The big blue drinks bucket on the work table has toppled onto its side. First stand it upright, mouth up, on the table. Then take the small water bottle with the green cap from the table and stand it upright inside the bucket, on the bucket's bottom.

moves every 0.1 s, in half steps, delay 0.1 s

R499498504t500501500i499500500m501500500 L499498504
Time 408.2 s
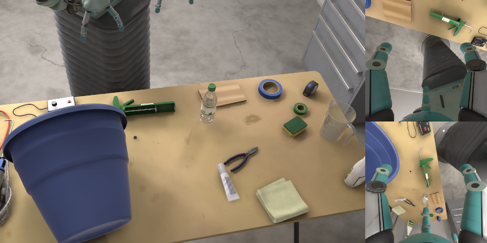C552 R441741543500600500555500583142t500418647i571541647m429541647e373685524 L504736583500600500445500417142t500582647i571459647m429459647e533692646

R496498499496498499500t500509500i492496500m508496500 L501498508
R489498490492496497500t500512500i490494500m510494500 L504498515
R479500477487492492500t500511500i491494500m509494500 L507498525
R467502461479488489500t500508499i491495499m509495499 L511498536
R458504443471482488500t500506500i491495500m509495500 L515496549
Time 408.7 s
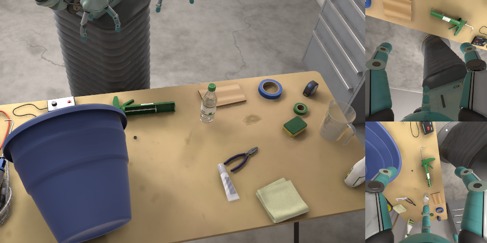C552 R439741540503600495553502585122t500431647i560534647m440534647e368688524 L505736585500600500445500417142t500582647i571459647m429459647e534692649

R450504426463478487500t500505500i491495500m509495500 L522496560
R448506408457472490500t500506500i491495500m509495500 L528496573
R448506394450468495500t500507500i496498500m504498500 L533498581
R452504382447466503500t500508500i496498500m504498500 L534498588
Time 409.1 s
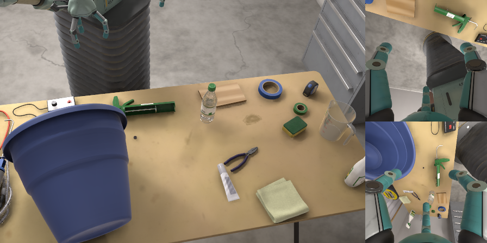C552 R430743525513596475541518590100t500439647i549529647m451528647e354701523 L509736595500600500445500417142t500582647i571459647m429459647e538693660

R453500376448468511500t500500501i495497500m505497500 L534498590
R455498376449470517500t500510500i480488497m520488497 L535498592
R453496378451472521500t500502500i500499500m500499500 L535498592
R454494384453472522500t500503499i500499500m500499500 L536498590
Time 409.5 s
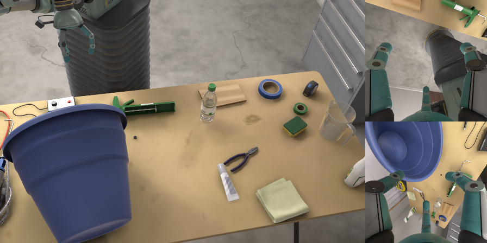C552 R423743503516585451521546586077t500447647i538522646m462522646e345712526 L516736611500600500445500417142t500582647i571459647m429459647e542694677

R453492392455472520500i510506501m490506501 L534498590
R459496401458470514500 L532498585
R467502408458466512500 L529498579
R477508420458464508500 L525498568
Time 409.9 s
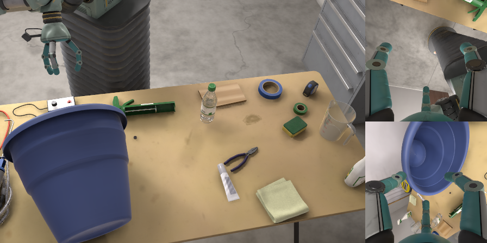C552 R416742483518572433500568573090t500447646i546526647m454526647e336719532 L522736626500600499445500417142t500582647i571459647m429459647e542697693

R488514430461464507500 L522498558
R496516443465468503500 L516498545
R502518454469474502500 L511500534
R503516464474482500500 L507500521
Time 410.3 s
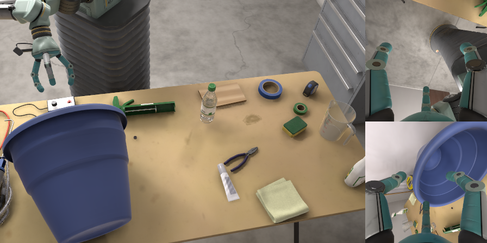C552 R414745469533555423483584552091t500447646i547527647m453527647e330727537 L526736636500600500445500417142t500582647i571459647m429459647e541699701

R503514476478488499500
R502510486486494498500
hold
hold
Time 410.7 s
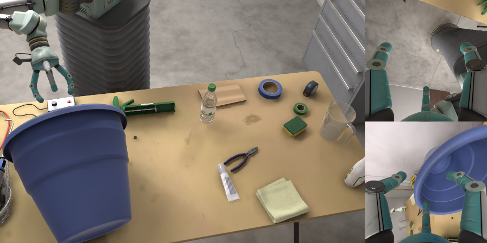C552 R415748465537547420480588543091t500447646i547527647m453527647e328730538 L526736637500600500445500417142t500582647i571459647m429459647e540699702

R499496504498500500500
hold
hold
hold
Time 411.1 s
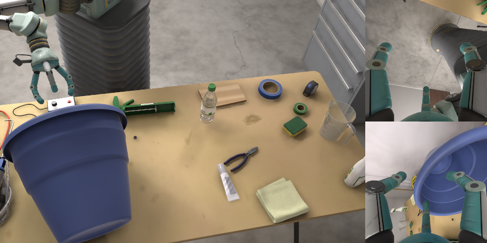C552 R415748465538546420481589542091t500447646i547527647m453527647e328730539 L526736637500600500445500417142t500582647i571459647m429459647e540699702

hold
hold
R497494506 L499496506
hold
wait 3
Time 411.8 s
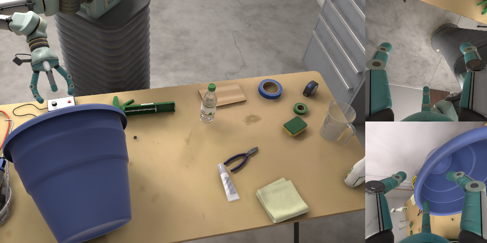C552 R415747466538546420481589542091t500447646i547527647m453527647e328730539 L526736637500600500445500417142t500582647i571459647m429459647e540699703

R505502493t500505500i497498500m503498500
R511510477500502500500t500512500i490494500m510494500
R522524457500504500500t500512500i490494500m510494500
R531536438500504500500t500512500i490494500m510494500
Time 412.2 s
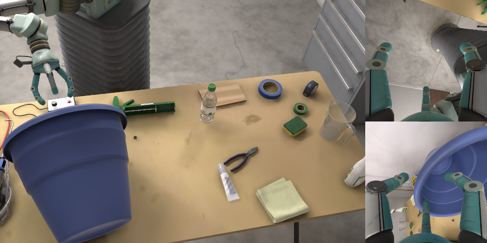C552 R417749462537546419481589542074t500456647i539523647m461523647e330731535 L526736637500600500445500417142t500582647i571459647m429459647e540699703

R534544428500506500500t500512500i489494500m511494500
R533544426t500512500i489494500m511494500
R529538435500504502500t500512500i489494500m511494500 L497498504
R524530447t500507500i489494500m511494500
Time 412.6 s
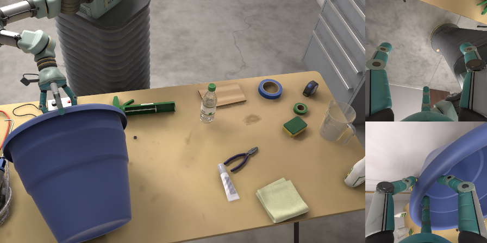C552 R423758447534547419482588543042t500473647i526515647m474515647e338734525 L526736637500600500445500417142t500582647i571459647m429459647e540699703

R517520462t500508497i490494496m510494496
R512512475t500503500i497498500m503498500
Rt500506498i493495497m507495497
Rt500513494i482490491m518490491
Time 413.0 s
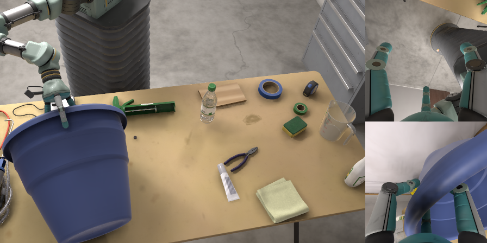C552 R425761443534547418481588543028t500478646i519511646m481511646e342735521 L526736637500600500445500417142t500582647i571459647m429459647e540699703

Rt500501500i497498499m503498499
Rt500505499i493496497m507496497
Rt500511495i488493493m512493493
Rt500524486i475485480m525485480
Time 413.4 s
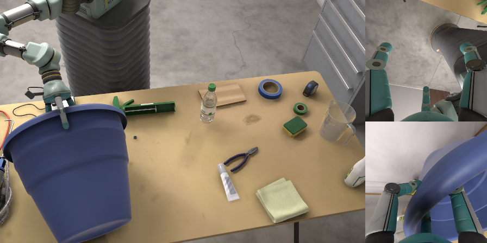C552 R425761442534547418482588543005t500485643i507504640m493504640e342735521 L526736637500600500445500417142t500582647i571459647m429459647e540699703

Ri478488483
Rt500521487i479489483m521489483
R497498504
hold
Rt500521488i479488483m522488483
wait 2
R500494502504500501500
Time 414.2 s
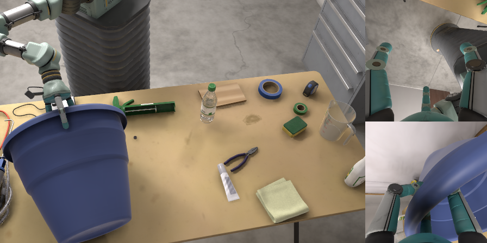C552 R425761442534546418482589543000t500488643i505503640m495502640e342735521 L526736637500600500445500417142t500582647i571459647m429459647e540699703

R502486502508498503500
R504474503513496506500t500523486i477487481m523487481
R505460505519494509500m523487480
R509444507523490511500i476485479m524485479
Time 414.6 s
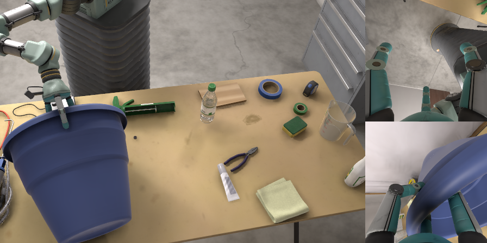C552 R426759442534553422478585549000t500490643i505504641m495504641e343735520 L526736637500600500445500417142t500582647i571459647m429459647e540699703

R512436512528484514500t500522486
R516436514530480516500
R520436517530474516500 L499498506
R522444517526470516500t500522485i475484478m525484478
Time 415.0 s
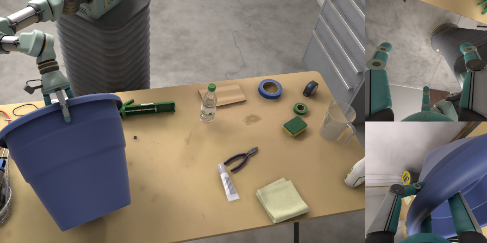C552 R429749444536569437465573559000t500490643i505505641m495505642e351736513 L526736637500600500445500417142t500582647i571459647m429459647e540699703

R524450518522466515500
R526456516520464517500
R530460518518464517500
R532466519516464516500t500522485
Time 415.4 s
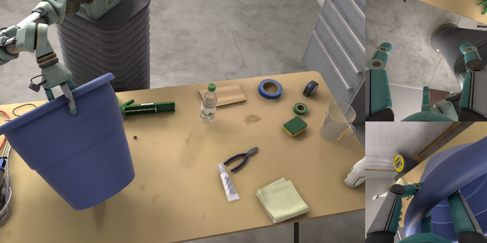C552 R434743446540580456446560559000t500491643i505505642m495505642e366741504 L526736637500600500445500417142t500582647i571459647m429459647e540699703

R532472519514462518500
R532478519511462520500e570468478
R531486521511462522500e559460484
R531490523511462522500e554456487
